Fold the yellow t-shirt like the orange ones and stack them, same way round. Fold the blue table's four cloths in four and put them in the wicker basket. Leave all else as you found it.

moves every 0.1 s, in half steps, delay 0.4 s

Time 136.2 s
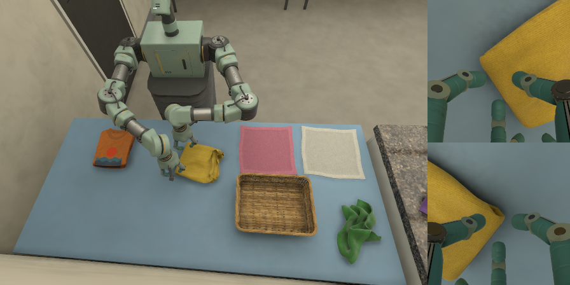C560 R434741353502600501403502523035t500474647i522513647m478513647e382670402 L445739385499600500596501474036t500526647i522487647m478487647e516680394

R499498503
L496500501500496500500
L499498503
hold
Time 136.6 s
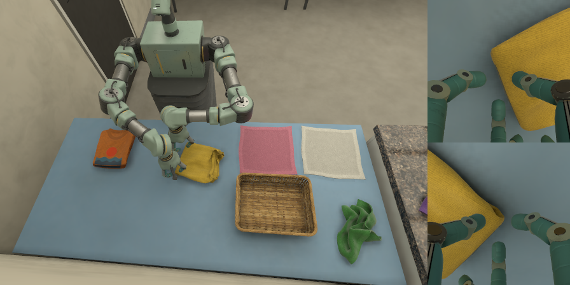C560 R434741354501600500401501512035t500474647i522513647m478513647e383669402 L441741385499600501599501487036t500526647i522487647m478487647e511682393

hold
R496502508499504498500 L503502507500504500500
R494506513499508498500 L504506511500510500500
R492512518499514498500 L508512516500514500500
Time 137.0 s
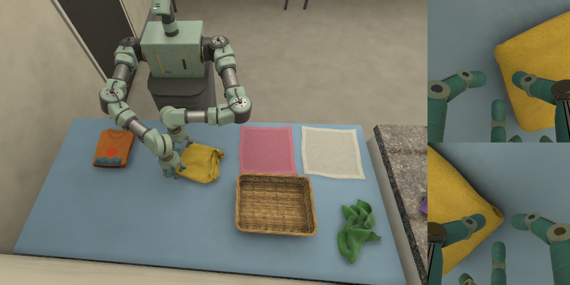C560 R434741353500600500400500509035t500474647i522513647m478513647e383669402 L440741385500600501600500491036t500526647i522487647m478487647e510683393

R493516520500518500500 L509516518498518501500
R492520518500522500500 L509520518498520501500
R493524515500522500500 L506524517498522501500
R494528513500516500500 L504526511500518500500
R495530510500510500500 L501528508
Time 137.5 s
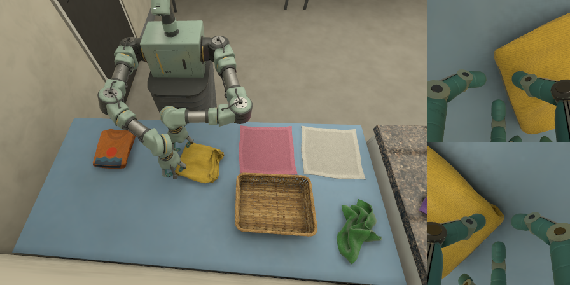C560 R433742355501600500401501512035t500474647i522513647m478513647e381670402 L441742386500600501599500488036t500526647i522487647m478487647e511683393

R496530508 L500530504499506498500
R498528505 L500530504
R499524503500502500500 L499526503
R499520503 L499520503500502500500
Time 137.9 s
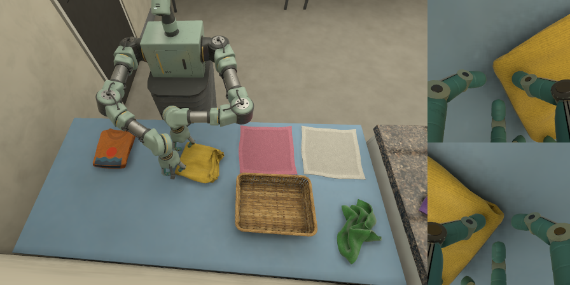C560 R432746357501600500403501524035t500474647i522513647m478513647e379672401 L442746389499600500597501477036t500526647i522487647m478487647e512685393

R499512503 L499512503
hold
L501502502
hold
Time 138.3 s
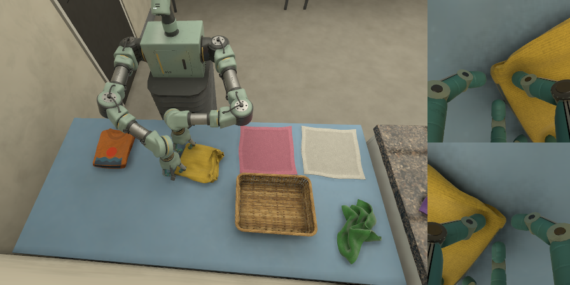C560 R432751358501600500403500525035t500474647i522513647m478513647e379675401 L442751389500600500597500474036t500526647i522487647m478487647e512688393

hold
hold
Rt500498501
R499502503 L499502503
Lt500501501
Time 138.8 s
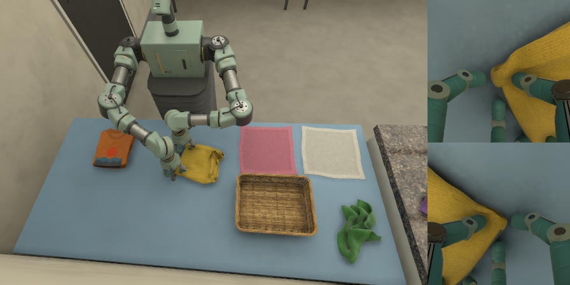C560 R432753357501600500403501526035t500475646i522513647m478513647e379676401 L442753389500600500596500473035t500525646i522487647m478487647e512689394

R499504503 L499504503
hold
Rt500498501
hold
Rt500497501
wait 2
Rt500504501i494497500m505497500 L501504502t500496500i495503500m504503500
Ri494497499 Lt500495500
Rt500504500i494497499m505497499 Li495503500m504503500
Rt500506500i495497500m506497500 Lt500496500i495503500m504503500
Ri496497500m505497500 Lt500496501i495503500m505503500
Rt500505500i496497500m505497500 Li495503500
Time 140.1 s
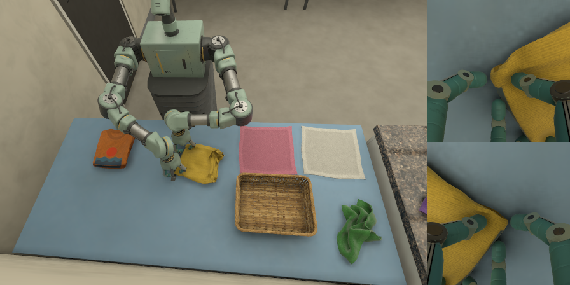C560 R432753357501600500403501526031t500476647i520512647m479512647e379676401 L442753389500600500596500473032t500524646i520488647m479488647e512690393

Rt500499500i495497499m506496499 Lt500501500i494503499m505503499
Rt500499500i495497500m506496499 Li494503499m505503499
Ri495497500m506496499 Li494503500m505503500
Ri495496499m506497499 Li495503500m505503500
